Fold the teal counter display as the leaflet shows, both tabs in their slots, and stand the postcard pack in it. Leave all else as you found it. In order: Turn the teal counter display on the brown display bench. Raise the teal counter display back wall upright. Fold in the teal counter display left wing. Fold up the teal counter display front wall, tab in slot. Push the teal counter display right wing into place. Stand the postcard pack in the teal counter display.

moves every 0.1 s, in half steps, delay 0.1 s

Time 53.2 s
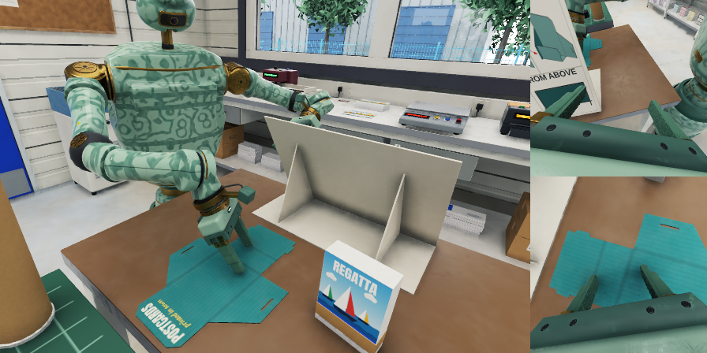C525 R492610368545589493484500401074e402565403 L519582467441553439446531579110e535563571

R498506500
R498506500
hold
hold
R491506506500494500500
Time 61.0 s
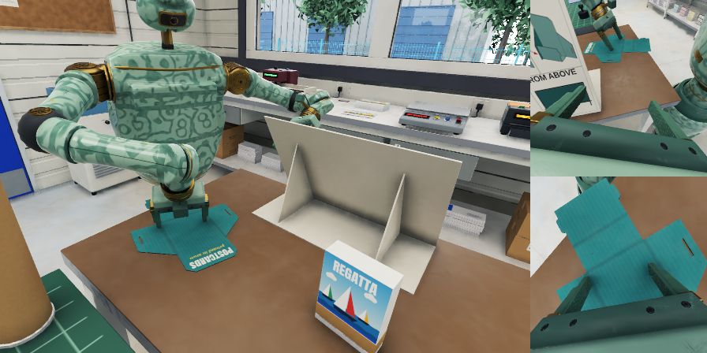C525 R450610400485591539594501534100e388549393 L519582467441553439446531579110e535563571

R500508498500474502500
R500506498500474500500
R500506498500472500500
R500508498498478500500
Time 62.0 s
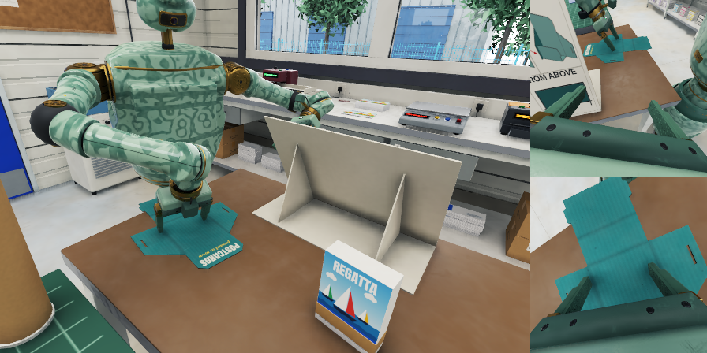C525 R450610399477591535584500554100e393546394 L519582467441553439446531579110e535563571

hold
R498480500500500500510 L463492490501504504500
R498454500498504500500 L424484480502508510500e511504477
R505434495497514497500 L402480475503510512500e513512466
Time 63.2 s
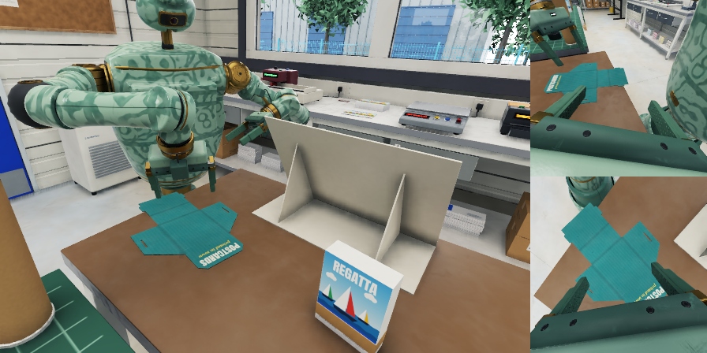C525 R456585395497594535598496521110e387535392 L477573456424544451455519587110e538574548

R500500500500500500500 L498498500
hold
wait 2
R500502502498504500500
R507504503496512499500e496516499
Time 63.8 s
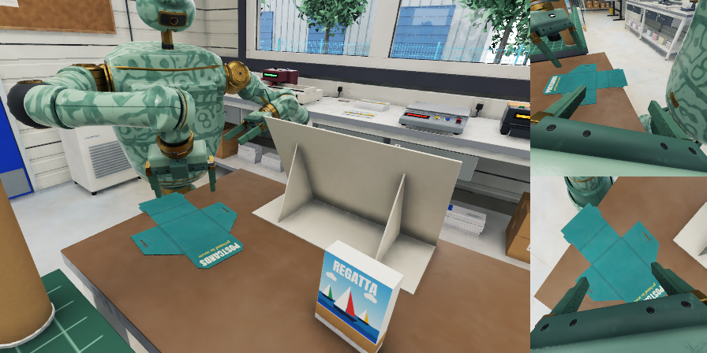C525 R456585395497594534598496521110e387536392 L476573456424544451455520587110e538575548

R513506503491522498500e496530499
R519508502487536497500e492540500
R526504498484548493500e488548503
R529498492483560487500e486554503
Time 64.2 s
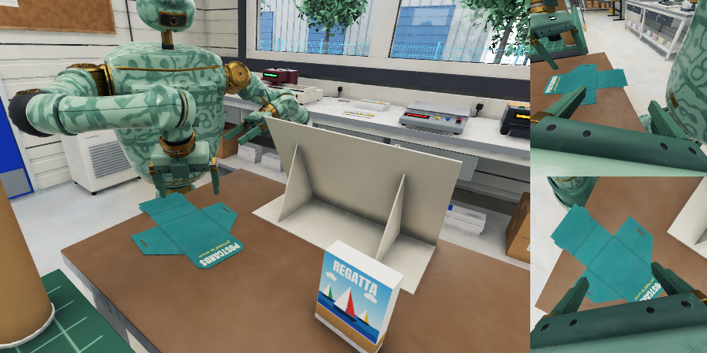C525 R460586395505596527600495500110e386544392 L476573456424544451455520587110e538575548

R529490481485568481500e480558504
R524482472489570478500e479556507
R517476467493568477500e481550508
R511474467497562476500e481544508
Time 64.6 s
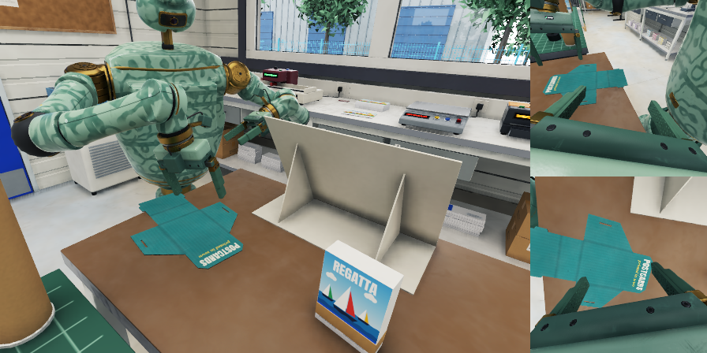C525 R466583390528596509586480453110e382555394 L476573456424544451455520587110e538575548

R504478470498548480500e485534507
R500486480499530488500
R500494492499512494500
hold
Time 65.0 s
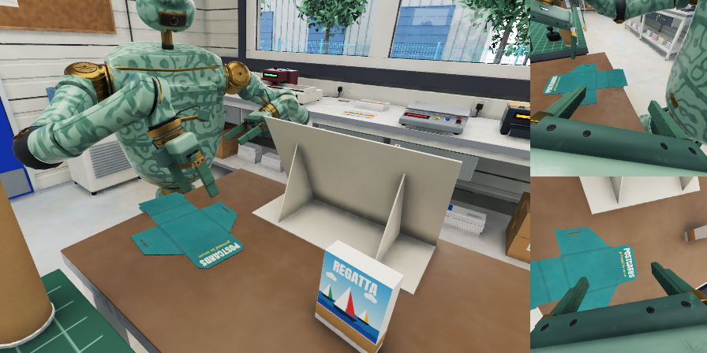C525 R467580385540592497564470430110e379560395 L476573456424544451455520587110e538575548

R500500502500500500500
hold
hold
L500500500498502500500
R498498500 L498502498495504497500
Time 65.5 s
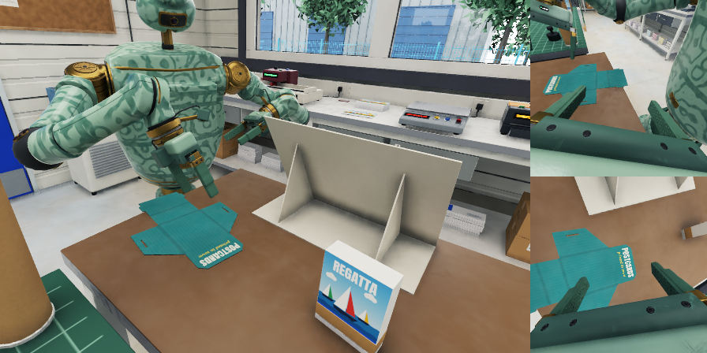C525 R467580385540591497564469430110e380560395 L476573456424543451455520587110e538575548

L495502495490508492500
L492504492482514485500
L490506490475520481500e497508478
L487508487470524476500e498508472
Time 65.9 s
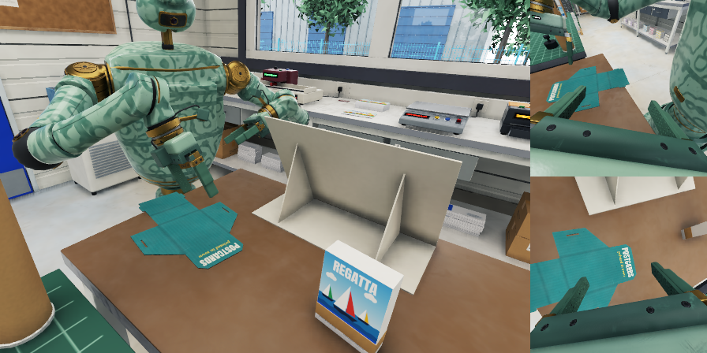C525 R467580385540591497564469430110e379560395 L475574454424545453467535588110e537577544

L484510483463528471500e498512464
L481512480458534466500e496514456
L478512476452540461500e495512448
L474512475448546458500e493508442
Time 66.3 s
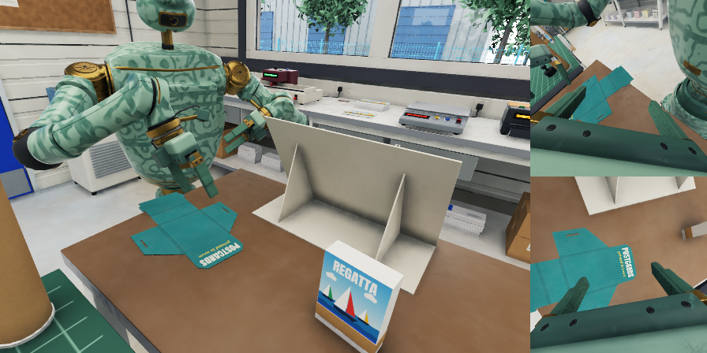C525 R467580385540591497564469430110e379560395 L471577449424550458501566575110e536580534

L470514474445550455500e492506436
L467514471440556452500e491504430
L466514469435562449500e488498427
L464514467434568445500e487492423
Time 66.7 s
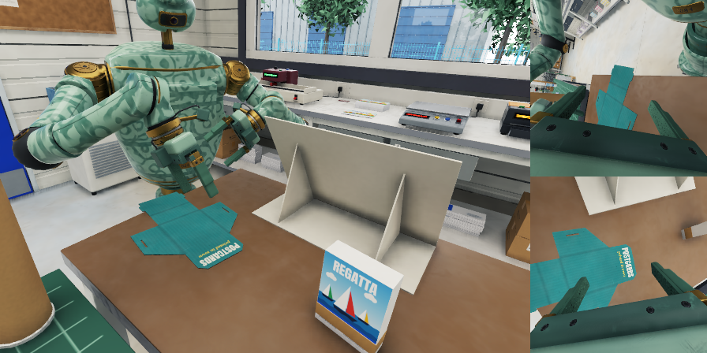C525 R467580385540591497564469430110e379560395 L463580443427559465552581528110e534581520

L462514467434572441500e484486418
L462512467431578440500e482482418
L462510467433582439500e478476419
L464510467435586437500e475470417
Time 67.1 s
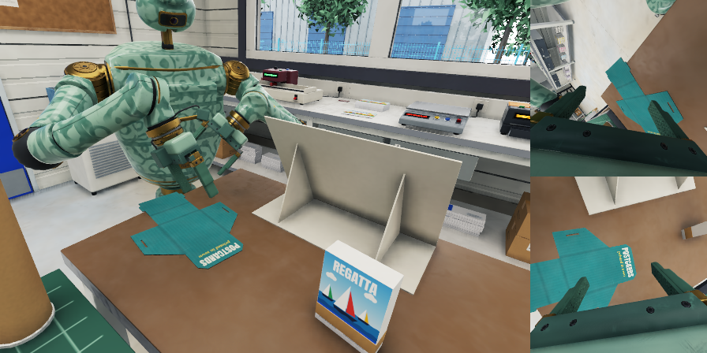C525 R467580385540591497564469430110e379560395 L455583436439573471576545453110e530577502

L464508467439588436500e474464420
L468508466442588435500e471460425
L472504465446590432500e468456429
L477500468450590431500e465454434
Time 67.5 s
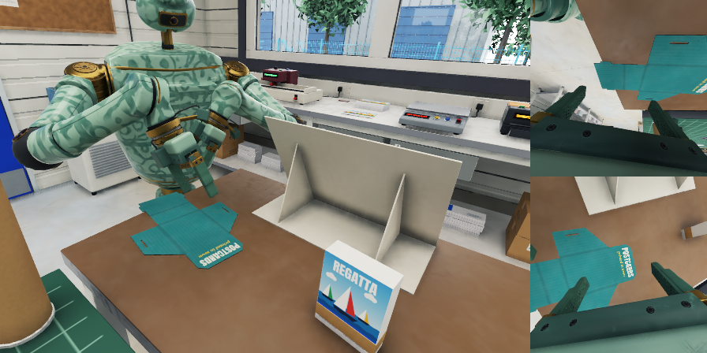C525 R467580385540591497564469430110e379560395 L448585428459586470530482406110e523568485

L479498470456586432500e466452440
L483496469460582433500e465452446
L485492471467578436500e465454453
L488490472472572437500e464456459
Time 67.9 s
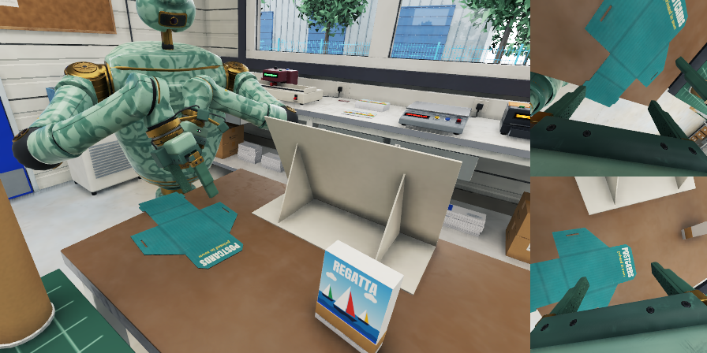C525 R467580385540591497564469430110e379560395 L444584421484591461455458421110e515558473

L488488474476566440500e465458465
L491488477482558445500
L494486481484550448500
L494488483488542456500
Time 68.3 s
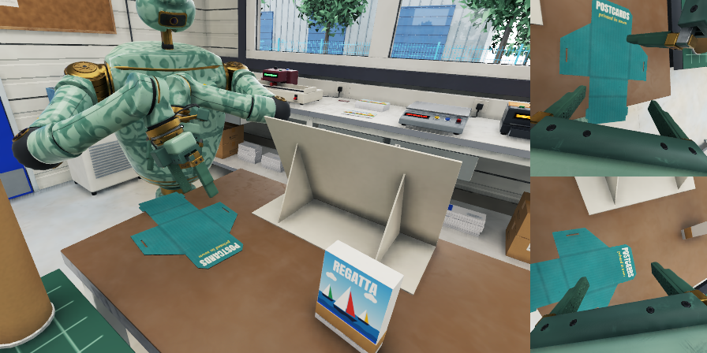C525 R467580385540591497564469430110e379560395 L442582416503587451412479457110e508550466

L495488485490532463500
L495490489492524471500
L497492495496518480500
L499494496497510488500
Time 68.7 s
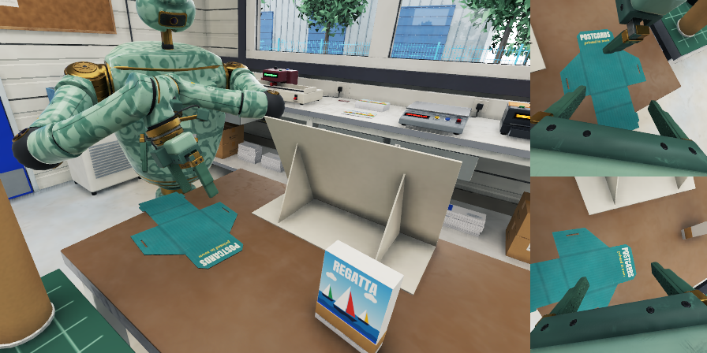C525 R467580385540591497564469430110e379560395 L441580413511582445403498477110e504547463

hold
hold
hold
R509536494502500516494e520480498 L502540500500500500460
R519572483505502532500e544460496 L503580497500502500460
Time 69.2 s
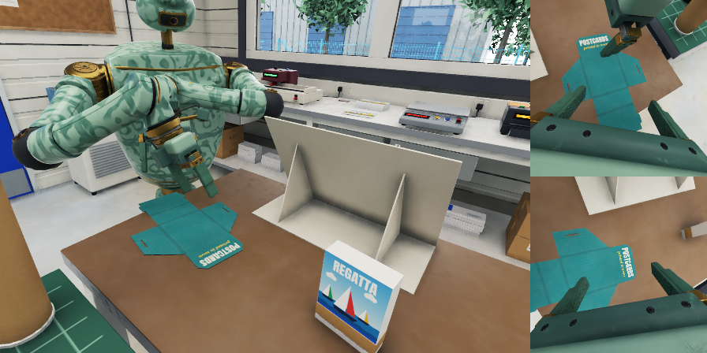C525 R467580385539592497564470430109e381558395 L441580413512582444402500479110e504549464

R525592476506504538500e564460502 L507602496500502502460
R527596475506504538500e581476515 L505602497500502502460e505564521
R524588478506504538500 L502578498500502500460e502544516
R516572482504502534500 L502550500500502500478
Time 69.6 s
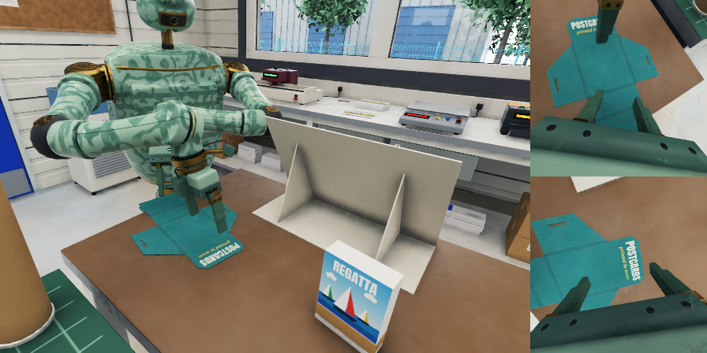C525 R472601380512599502568493427104e399552398 L442602412511582444402500480028e504562468

R508542490501502522500 L500524502
R503516497500502510500
L498500500
hold
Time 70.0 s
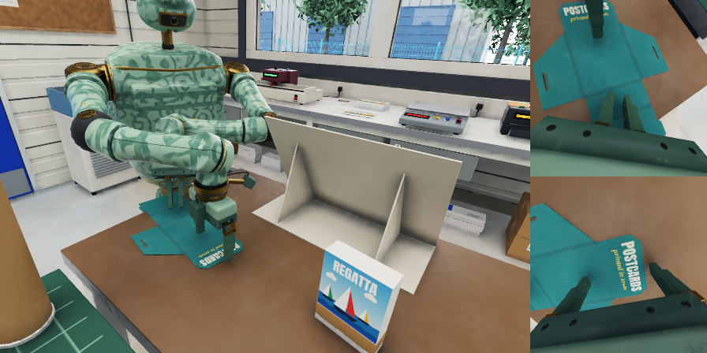C525 R474609377497600504567505426104e408551402 L442606411511582444402500481016e504564469

hold
hold
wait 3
L498496502
hold
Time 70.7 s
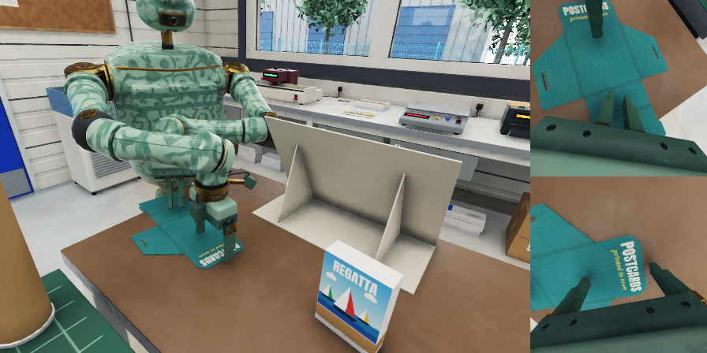C525 R474609377497600503567504426104e408551402 L442606412511582444402500481016e504564469

hold
L500500500
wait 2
Re503508503
Re504516507
Re504520507
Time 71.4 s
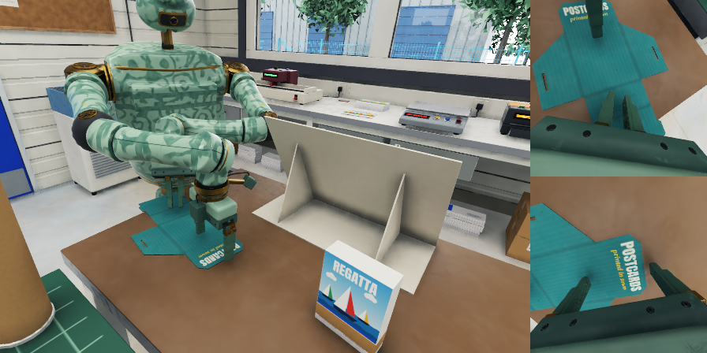C525 R474608377497600503567504426104e408553403 L442606411511582444402500481016e504564469

hold
hold
hold
hold
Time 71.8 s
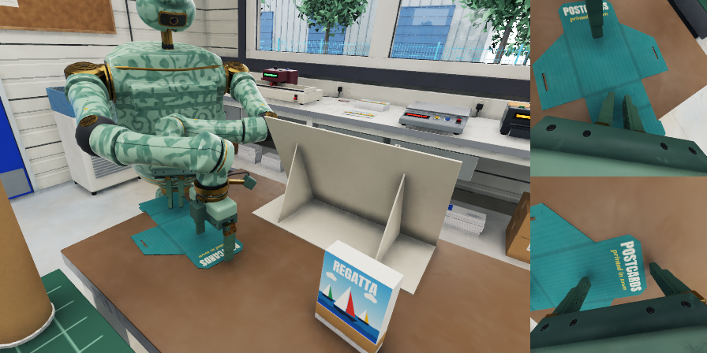C525 R474609377497600503567504426104e408554403 L442606412511582444402500481016e504564469

L495504503
L487514507500498500500
L487518507
L495516503
L498512500
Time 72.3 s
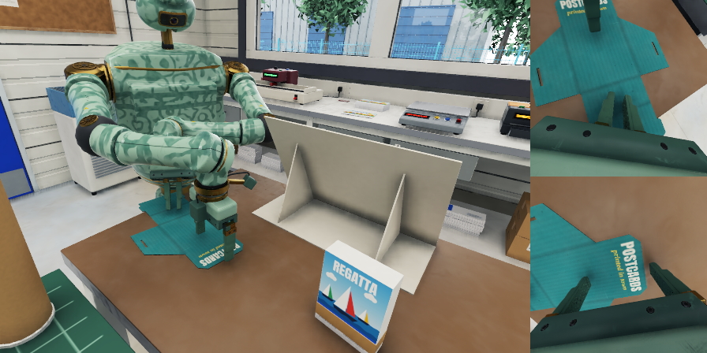C525 R474609377497600503567504426104e408554403 L440609412511582444402500480016e503566469

L500512500
L500514500500498500500
hold
hold
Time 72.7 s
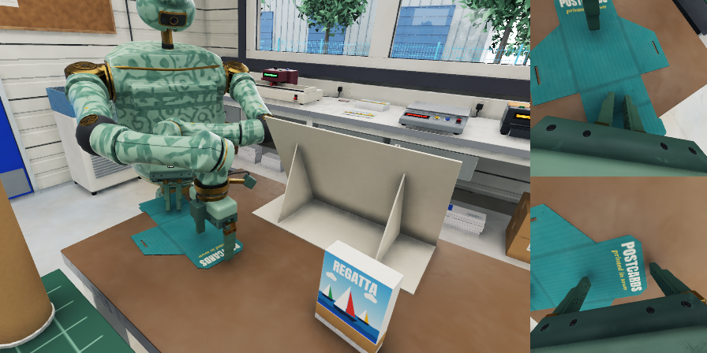C525 R474609378497600503567504426104e408554403 L440609412512581443402500479016e502566469

hold
R500504500
R500510498
R500510498 L500512500
R500508500
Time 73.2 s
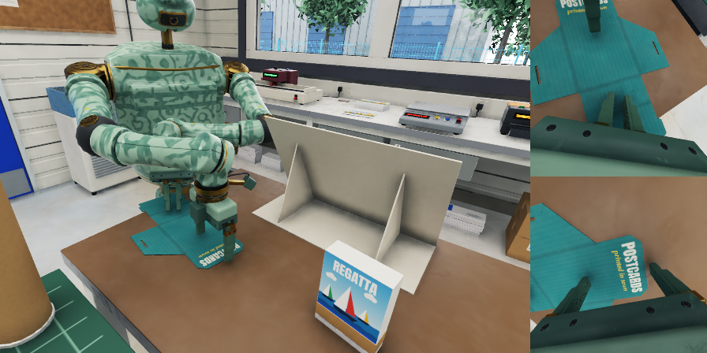C525 R474610378497600503567504426104e408555403 L440609412512581443402500479016e502566469

R500506500
R500506500e501492496 L500510500
R500506498
R500500498e501506504
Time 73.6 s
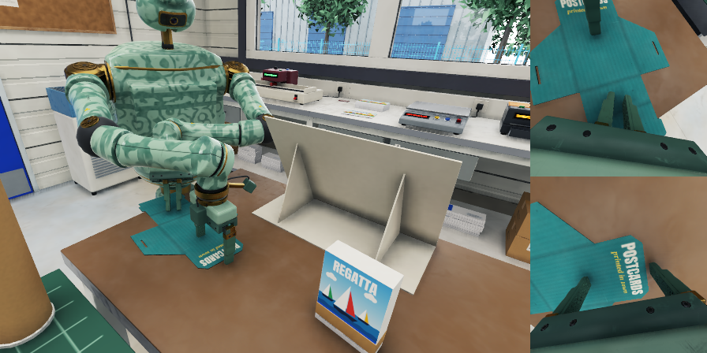C525 R474611378498600503567504426104e408554403 L440609412512581443402500479016e502566469

hold
R500500500
hold
hold
hold
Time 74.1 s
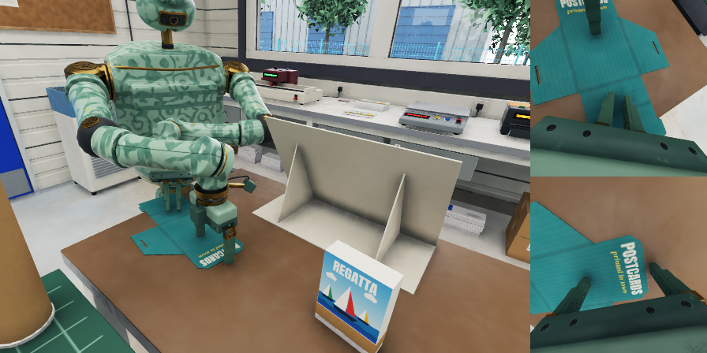C525 R474611377497600503567504426104e408556404 L440609412512581443402500479016e502566469

L500512502
R498500502
R497500505
R495500505e492494492
R495500503e492490492
R495500503e494492493
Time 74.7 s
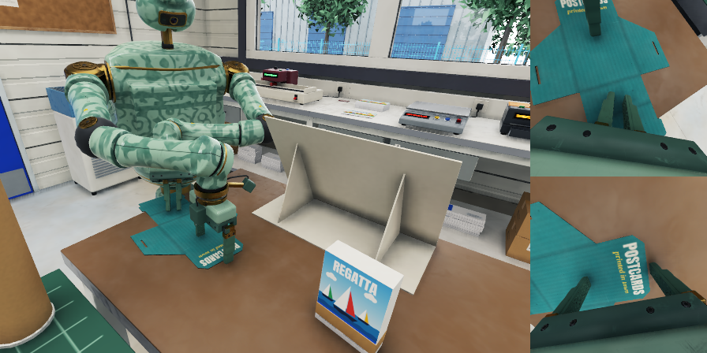C525 R473611378498600503567504426104e407555402 L440609412512581443402500479016e502566469

R495500503e495496495
R495500503e495496495
R500500500500500500500e502500502
Re505502503
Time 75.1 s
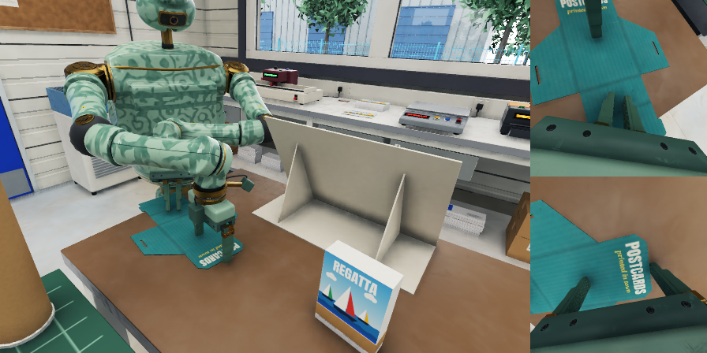C525 R473611379498600503567503426105e406554402 L440609412512581443402500479016e502566469

hold
hold
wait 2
R497500503502500502500
R493500504
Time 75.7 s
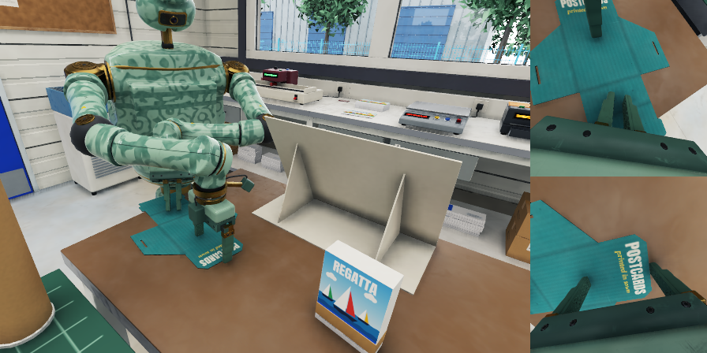C525 R473611379497600503567504426105e406554402 L440609412512581443402500479016e502566469

R493500504
hold
R497496503e501488496
R497492503
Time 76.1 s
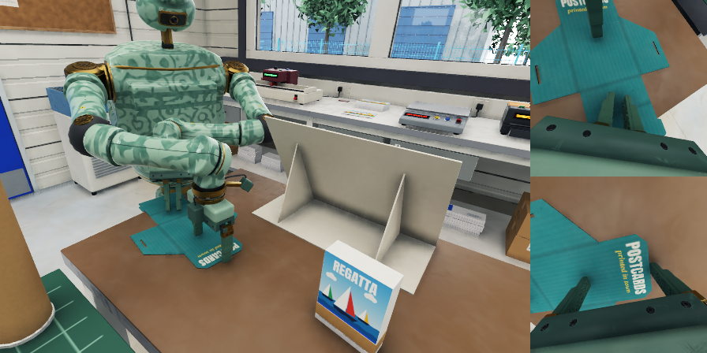C525 R472611379497600503567504426105e405553401 L440609413512581443402500479016e502566469

R495486503
R495480505
R495474505 L502512500502500500500
R495466507
